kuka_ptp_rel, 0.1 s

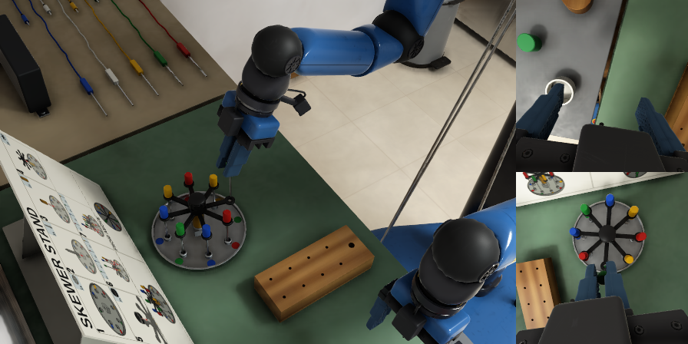R joints -4 15 103 -3 -95 6, 590 -194 171, 38 -2 -93, -6 -100 0, 12. L joints -2 16 96 0 -102 2, 564 200 130, 18 0 -98, 0 -100 0, 94. Torso joints 801. Base. Camera 970 361 954, -40 -50 -77, -80 59 3

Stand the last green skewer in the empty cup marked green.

R: PTP_REL {A1 0.10, A2 -0.04, A3 -0.54, A4 0.04, A5 0.59, A6 -0.07}
R: GRIP(0.5)
